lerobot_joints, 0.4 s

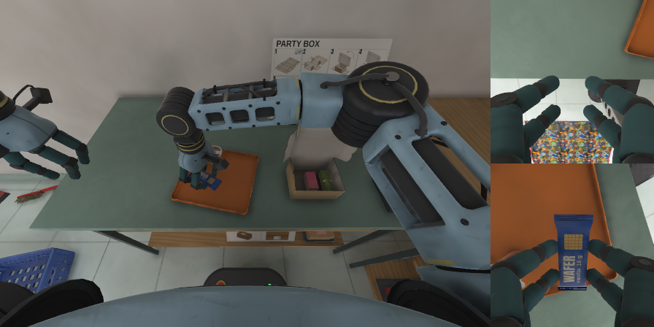R joints 100 -6 -100 83 101 -80 -64, 385 119 85, 0 0 -100, -87 50 0, 29, tips 19 -21 130, 19 24 131, -19 23 130, -19 -22 130. L joints 135 92 -109 126 -76 112 -53, 331 369 211, 0 0 -100, 0 -100 0, 26, tips 19 21 131, 19 -21 131, -19 -21 131, -19 21 131. Torso joints 622. Base. Head 0 54. Camera 125 3 512, 58 0 -81, 0 -100 0
{"right_j1.pos": 100.0, "right_j2.pos": -5.7, "right_j3.pos": -100.1, "right_j4.pos": 82.7, "right_j5.pos": 101.1, "right_j6.pos": -80.4, "right_j7.pos": -63.6, "right_grip.pos": 26, "right_thumb_x.pos": 18.6, "right_thumb_y.pos": -21.2, "right_thumb_z.pos": 130.3, "right_index_x.pos": 18.6, "right_index_y.pos": 23.5, "right_index_z.pos": 130.8, "right_middle_x.pos": -18.6, "right_middle_y.pos": 22.6, "right_middle_z.pos": 130.4, "right_ring_x.pos": -18.6, "right_ring_y.pos": -22.2, "right_ring_z.pos": 130.3, "left_j1.pos": 134.7, "left_j2.pos": 92.3, "left_j3.pos": -108.9, "left_j4.pos": 125.7, "left_j5.pos": -75.5, "left_j6.pos": 111.6, "left_j7.pos": -53.3, "left_grip.pos": 23, "left_thumb_x.pos": 18.6, "left_thumb_y.pos": 20.8, "left_thumb_z.pos": 130.9, "left_index_x.pos": 18.6, "left_index_y.pos": -21.1, "left_index_z.pos": 131.2, "left_middle_x.pos": -18.6, "left_middle_y.pos": -21.2, "left_middle_z.pos": 131.0, "left_ring_x.pos": -18.6, "left_ring_y.pos": 21.0, "left_ring_z.pos": 131.1, "t1.pos": 621.7, "forward.pos": 0.0, "left.pos": 0.0, "turn_left.pos": 0.0, "pan.pos": 0.0, "tilt.pos": 54.4}

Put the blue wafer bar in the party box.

{"right_j1.pos": 103.6, "right_j2.pos": 10.5, "right_j3.pos": -101.8, "right_j4.pos": 100.4, "right_j5.pos": 101.7, "right_j6.pos": -78.6, "right_j7.pos": -43.7, "right_grip.pos": 12, "right_thumb_x.pos": 18.6, "right_thumb_y.pos": -1.2, "right_thumb_z.pos": 122.1, "right_index_x.pos": 18.6, "right_index_y.pos": -8.2, "right_index_z.pos": 116.3, "right_middle_x.pos": -18.6, "right_middle_y.pos": -7.9, "right_middle_z.pos": 116.5, "right_ring_x.pos": -18.6, "right_ring_y.pos": 7.7, "right_ring_z.pos": 116.3, "left_j1.pos": 134.8, "left_j2.pos": 92.2, "left_j3.pos": -108.8, "left_j4.pos": 125.5, "left_j5.pos": -75.4, "left_j6.pos": 111.8, "left_j7.pos": -53.3, "left_grip.pos": 23, "left_thumb_x.pos": 18.6, "left_thumb_y.pos": 21.0, "left_thumb_z.pos": 130.9, "left_index_x.pos": 18.6, "left_index_y.pos": -21.4, "left_index_z.pos": 131.1, "left_middle_x.pos": -18.6, "left_middle_y.pos": -21.2, "left_middle_z.pos": 130.9, "left_ring_x.pos": -18.6, "left_ring_y.pos": 21.2, "left_ring_z.pos": 131.2, "t1.pos": 620.4, "forward.pos": 0.0, "left.pos": 0.0, "turn_left.pos": 0.0, "pan.pos": 0.1, "tilt.pos": 54.3}
